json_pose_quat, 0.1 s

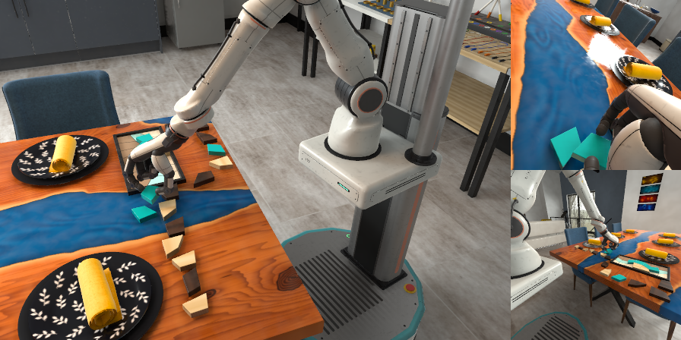R 640 -205 51, 15 16 -98, 61 -79 -3, 22, tips 24 36 155, 24 96 157, 9 62 90, -14 59 80, -31 59 73. Base. Camera 897 762 798, -44 -69 -57, -84 54 0
{"arm": {"position": [0.640, -0.205, 0.051], "rotation": [0.050, -0.941, -0.320, -0.099], "gripper": 0.022, "thumb": [0.024, 0.036, 0.155], "index": [0.024, 0.096, 0.157], "middle": [0.009, 0.062, 0.090], "ring": [-0.014, 0.059, 0.080], "little": [-0.031, 0.059, 0.073]}, "base": [0.000, 0.000, 0.000]}

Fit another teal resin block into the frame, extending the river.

{"arm": {"position": [0.613, -0.254, 0.051], "rotation": [0.072, -0.895, -0.428, -0.100], "gripper": 0.008, "thumb": [0.025, 0.044, 0.152], "index": [0.025, 0.088, 0.154], "middle": [0.009, 0.064, 0.089], "ring": [-0.014, 0.061, 0.079], "little": [-0.030, 0.059, 0.073]}}
